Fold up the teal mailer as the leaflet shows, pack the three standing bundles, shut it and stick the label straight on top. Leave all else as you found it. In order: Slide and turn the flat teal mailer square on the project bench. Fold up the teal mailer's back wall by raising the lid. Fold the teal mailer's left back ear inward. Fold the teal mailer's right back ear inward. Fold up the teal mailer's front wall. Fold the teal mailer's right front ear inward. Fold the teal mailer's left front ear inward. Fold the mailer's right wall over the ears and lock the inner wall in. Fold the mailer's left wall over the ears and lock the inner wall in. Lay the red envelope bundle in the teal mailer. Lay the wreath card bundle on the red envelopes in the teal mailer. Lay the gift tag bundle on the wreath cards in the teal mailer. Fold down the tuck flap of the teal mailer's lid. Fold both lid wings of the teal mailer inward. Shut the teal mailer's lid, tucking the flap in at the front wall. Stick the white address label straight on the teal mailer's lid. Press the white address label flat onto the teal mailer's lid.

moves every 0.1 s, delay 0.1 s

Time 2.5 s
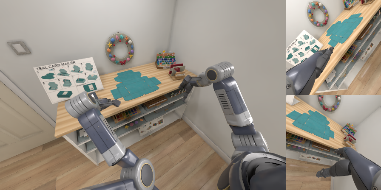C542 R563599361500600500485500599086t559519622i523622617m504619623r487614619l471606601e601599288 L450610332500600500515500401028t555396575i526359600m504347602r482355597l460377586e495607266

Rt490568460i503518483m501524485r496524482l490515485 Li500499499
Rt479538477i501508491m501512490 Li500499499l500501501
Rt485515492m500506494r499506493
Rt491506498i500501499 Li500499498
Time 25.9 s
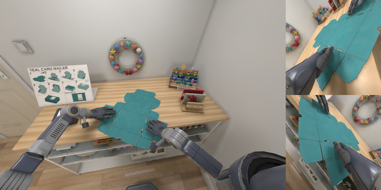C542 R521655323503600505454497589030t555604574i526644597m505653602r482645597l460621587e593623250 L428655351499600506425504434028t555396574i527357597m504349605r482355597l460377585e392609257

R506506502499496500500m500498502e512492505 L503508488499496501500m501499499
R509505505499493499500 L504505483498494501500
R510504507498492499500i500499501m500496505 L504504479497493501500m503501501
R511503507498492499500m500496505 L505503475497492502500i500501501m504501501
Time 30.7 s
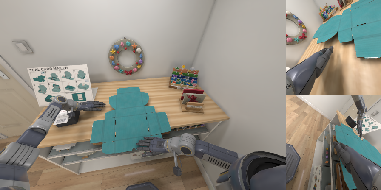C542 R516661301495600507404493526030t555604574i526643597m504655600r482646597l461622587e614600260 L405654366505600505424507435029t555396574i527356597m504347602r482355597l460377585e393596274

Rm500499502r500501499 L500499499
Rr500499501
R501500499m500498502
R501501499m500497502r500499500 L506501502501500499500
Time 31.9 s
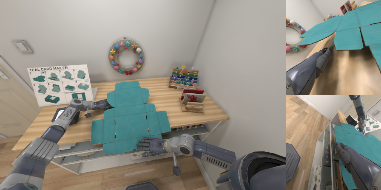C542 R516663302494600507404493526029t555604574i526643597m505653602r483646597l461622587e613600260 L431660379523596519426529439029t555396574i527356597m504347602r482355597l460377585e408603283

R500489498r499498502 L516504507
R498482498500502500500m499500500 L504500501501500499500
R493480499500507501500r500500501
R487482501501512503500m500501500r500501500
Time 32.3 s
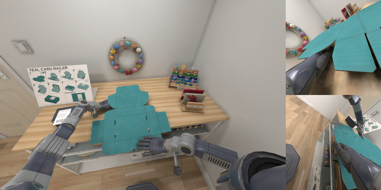C542 R516659301494600507404493527029t555604574i526643597m504653602r482644598l461622587e613599260 L438662382526594521427534441029t555396574i527356597m504347602r482355597l460377585e411603285

R484486504502515504500r500501499
R482490507502517504500e478530484
R481492511503517504500m500500499e476528492
R480495518503517504500m500501498r500499500e474527500
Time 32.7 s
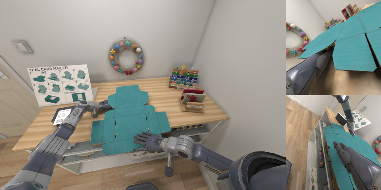C542 R509653304491599511413487547030t555604574i526643597m504654602r482643600l461622587e606611252 L438662382527594521427534441029t555396574i527356597m504347602r482355597l460377585e411603285

R478499527504517505500m500500499r500499500e472525511
R476503534505515505500r500503496e467526510
R477507539505513505500m500499501
R481512535504511504500
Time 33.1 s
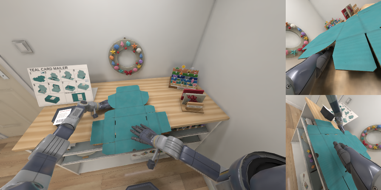C542 R499652316488597519428478566030t555604574i526643597m504654601r483640604l461622586e594623254 L438662382526594521427534441029t555396574i527356597m504347602r482355597l460377585e411603285

R488518521503506502500
R495521508502503501500l499501499
R500523501r500503496l499502498
R502521500500500500500m500499501r500502496 L502492498
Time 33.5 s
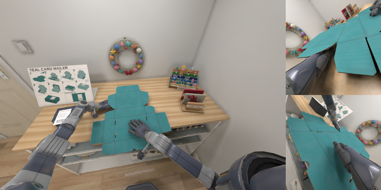C542 R493659326486596524437472572030t555604574i526643597m504654601r483643600l461622586e583629253 L438662382526594521427534441029t555396574i527356597m504347602r482355597l460377585e412603285

R502514499m501499502l500502498 L505476495499502501500
Rr500500498 L509464490498505502500e480493491
Ri501498502r501497502l500501498 L512461485499508503500e479489493
Rm501495506r501499499l500500499 L513465481498512503500
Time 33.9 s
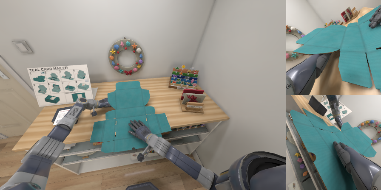C542 R493663327484595527438469572032t555604574i526646594m503657598r482646596l460624584e584629252 L439654380526595519424532443029t555396574i527356597m504347602r482355597l460377585e406602282

R502506498i501497503r501497502l500499501 L512468480497515504500
Ri501497504m501495506r500498500 L511471479496515505500
Rm501496505r500499499 L510476478494513504500t501501500
Ri500496504m501495506r500501497 L508481477490510503500
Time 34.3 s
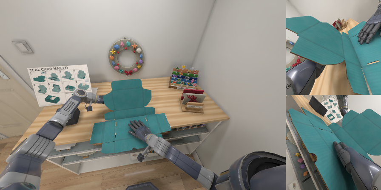C542 R493663327484595527438469572032t555604574i527645594m504656599r483645596l460624584e584629252 L444640372523597511413526459029t555396574i527356597m504347602r482355597l460377585e401596282

Ri500496505m501494507r499503496 L506486477485505501500t502501500
Ri500495505r500501500 L506490477483500500500t501500500e497488505
Ri500495506m500493507r500501501 L506492477482499500500t501500500
Rm500493508 L505492477482499500500
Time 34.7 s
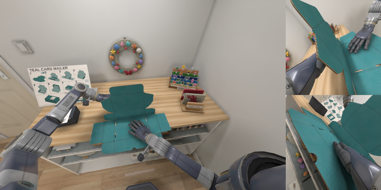C542 R493663327484595527438469572032t555604574i527645595m505656599r482647593l460623585e584629252 L447634361521597489409516462029t553396575i527356597m504347602r482355597l460377585e399591284

Ri500495506r500498504 L506491477482499500500t505501500
Rm500493508r500498503 L506493477483498500500t506502500
Ri500494506 L508497475483497500500t506502499
L509501474483496500500t505502499
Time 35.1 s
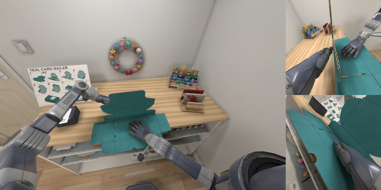C542 R493663327483595527438469572031t555604574i527644596m505655600r482646597l460623585e584629252 L450630350522591464410504457029t554396575i527356597m504347602r482355597l460377585e399589285

Ri500494506m500492508 L509503473483496500500e497505495
L509504474483495500500e496505493
Ri499494507m500492508 L510507476484493501500
L511511479487493502500t499500501
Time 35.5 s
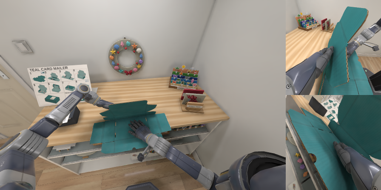C542 R493663327483595527438469572030t555604574i527643596m504654601r482645597l460623585e584629252 L454631337526576441414491450030t558397573i527356597m504347602r482355597l460377585e397592281

Rm500492508 L510515481494493503500
Rm500492508 L508518484503495503500t499500501
L505518487511498503500t499499500
Rm500492509 L502518489515500503500t499499500i499502502
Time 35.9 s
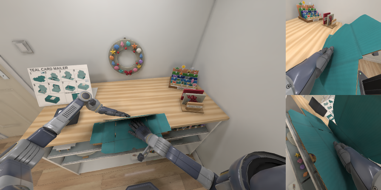C542 R493663327483595527438469572029t555604574i526643597m504653601r482645597l460623585e584629252 L458638329529575441419486443031t557397574i527356596m505345600r482355597l460377585e394599273

Ri500495506 L501518491517501503500m500502503e492512476
Rm501492509 L501515494514501503500e494508481
L501510497507501503500m499504504
Ri500496505 L501505498501501502500m499504505
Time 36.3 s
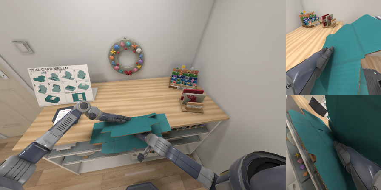C542 R493663327483595527438469572030t555604574i526643597m504654602r482645597l460623585e584629253 L459644328527587459420497440032t556396574i527354594m505344599r482355597l460377585e392603265

Ri501495505m501492508 Lt501500500m499505505
Ri501496504 Li499503504m498505506
Ri500495505 L500500499495501502500i499504505
Ri500496504 L499492502488501501500m498505506
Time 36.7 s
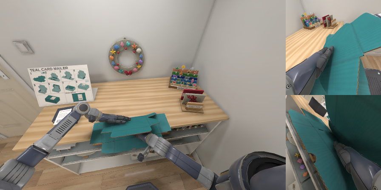C542 R493663327483595527438468572030t555604574i527643597m504654602r482645597l460623585e584629253 L459644328528588461420499440032t557396574i527354594m505345599r482355597l460377585e391604264

Ri500495505 L497484507483501500500t499500500i498505506m498506507
L495478511482502498500
Rm500491509 L493475515486504497500
Ri500495505 L491478520497507498500i501500500
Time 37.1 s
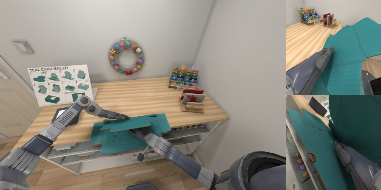C542 R493663327483595527438468572030t555604574i527643597m505654602r482645597l460623585e584629252 L457638330529577444419488442027t556396574i526359599m503348604r482355597l460377585e394599273

L489483523508508499500i501499499m501500500
L489488523514507499500m502497497e504486514
L489494522516507500500t499500500i501498498m501496496e502488509
L489499520517507502500t501500500e502491507
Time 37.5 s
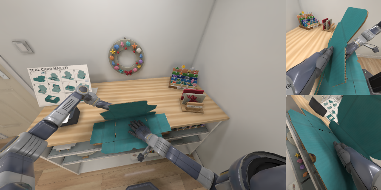C542 R493663327483595527438468572029t555604574i527643597m504653602r482645597l460623585e584629252 L453630339526580446413494450027t555396574i526358599m504349605r482355597l460377585e397591282

L489502519517506503500e501494504
L488504519517506503500m500500499
L488505519517507503500t499500501
L488505518517507504500
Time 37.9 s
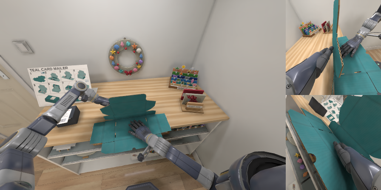C542 R493663327483595527438469572029t555604574i527643597m504653602r482645597l460623585e584629252 L447631349518592466409503459029t556396574i527357597m504347602r482355597l460377585e398589284

L487505518517506504500
Ri499495505 L487505518517506503500t501501500
L484506519515506504500
L476505521511505508500t501500500
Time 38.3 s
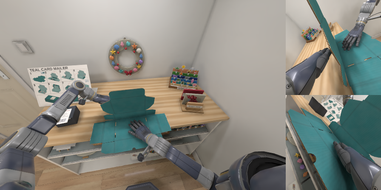C542 R493663327483595527438469572029t555604574i527643597m504653602r482645597l460623585e584629252 L441634359511599489405507470029t555396575i527357597m504347601r482355597l460377585e398589284

Ri500495506 L468504519506504511500
L463503514501502513500e507478515
L462504502497500515500
Ri500495505 L466506483496499516500
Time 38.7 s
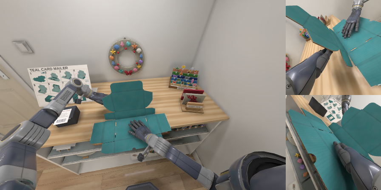C542 R493663327483595527438468572029t555604574i527643597m504653602r482645597l460623585e584629252 L425636367493600498403493476029t556396575i527357597m504347601r482355597l460377585e400581289

L471511473496498515500
L475515478496495515500
Rm501492509 L482515488497494513500
Ri500496505 L493508495498496507500
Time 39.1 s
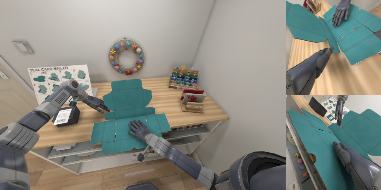C542 R493663327483595527438469572029t555604574i526643597m504653602r482645597l460623585e584629253 L413641359473596492408472473029t556396575i527357597m504347601r482355597l460377585e394582284

hold
Rm501492508 L501499500
Ri500496504m501491509
L501499496
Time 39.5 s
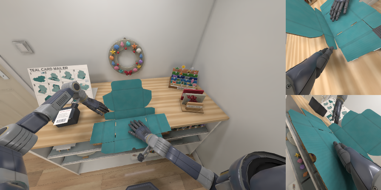C542 R493663327483595527438468572030t555604574i527644597m504654602r482645597l460623585e584629252 L410643358467594489411465470029t556396575i527357597m504347601r482355597l460377585e394582283

L504499485e489501488
L505499475e483503479
L503497472501498498500e482506476
L501497473501496497500i500499498e483506473
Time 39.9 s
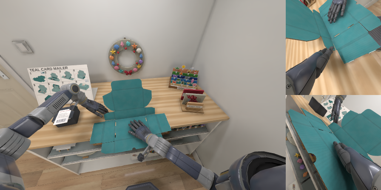C542 R493663327483595527438468572030t555604574i527643597m505654602r482645597l460623585e584629252 L412642350468594490411466470029t556396575i527357597m504347601r482355597l460377585e387583275

L502497473500495497500
L504497473500495497500i501500499
L508498474501495497500i501500500
L511498476501495497500i501501501
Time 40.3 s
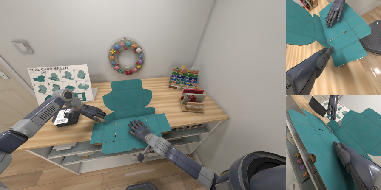C542 R493663327483595527438469572030t555604574i527643597m505654602r482645597l460623585e584629252 L413641340472595489412470464030t556396575i526356596m504347601r482355597l460377585e383585266

L515498478501494497500i501501501
Rm500491509 L518498481501493497500e495506482
L521498482501492497500i501500501e496505484
L522499484501492498500i501500501
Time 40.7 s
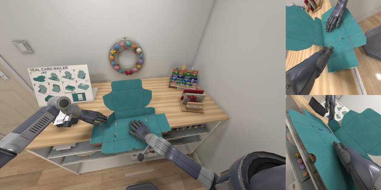C542 R493663327483595527438468572030t555604574i527643597m504654602r482645597l460623585e584629253 L420640330478597488415475453029t556396575i526358598m504347601r482355597l460377585e379589254

L524500488501492498500i502499500
L526500491501491498500i502499499
L526500492501490498500i501500500
L526501494502488498500i500502502
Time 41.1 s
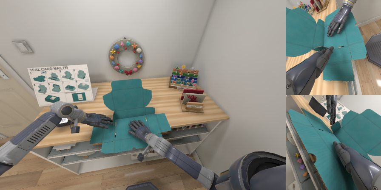C542 R493663327483595527438469572030t555604574i527643597m504654602r482645597l460623585e584629253 L431640325483598487422478441029t556396575i528357598m504347602r482355597l460377585e380593252

L526502497502486498500i499500499m501500501e504506502
L527503499501486499500i499500500
L527503501500486499500i500496495m502500500
L526503505500485500500m502499499
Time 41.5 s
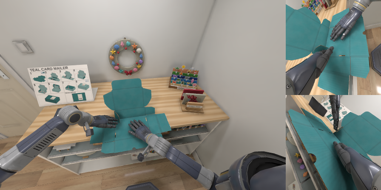C542 R493663327483595527438469572030t555604574i527643597m504654602r482645597l460623585e584629253 L441641324487598486434481428027t556396575i526360602m503347603r482355597l460377585e382595253

L523504508500485501500
L520504509499487501500
Rm501490509 L516503509499488500500m500498498
L512503508499491500500i500501500
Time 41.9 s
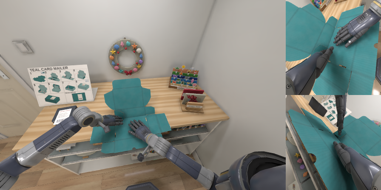C542 R493663327483595527438469572030t555604574i527643597m504654602r482645597l460623585e584629253 L451643326490598483451480415028t556396575i527359601m505347602r482355597l460377585e386598261

L506501504499495501500i500497496m500500499
Rm501490510 L501500501m500500499
Rm501491509 Lm500500499
hold
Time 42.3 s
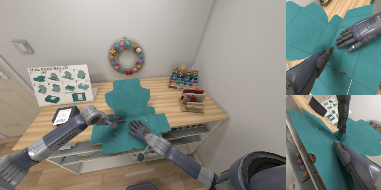C542 R493663327483595527438469572029t555604574i527643597m504653601r482645597l460623585e584629253 L454644329491598481459479411027t556396575i526360601m505348604r482355597l460377585e389599265

Rm501490510 Lm499498496
Li500501500
L501500500i500497496m499497495
Lm499497495
Rm501489511 Lm499497494
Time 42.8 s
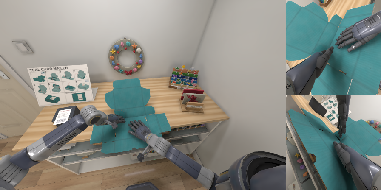C542 R493663327483595527438469572029t555604574i527643597m504653601r482645597l460623585e584629253 L454644329491598481459479411026t556396575i526361602m505349605r482355597l460377585e389599265

Lm499496492
Li500501500m499495491
Li501497496m500495491
Rm500489511 L498496498501501499500m500497493e496496497
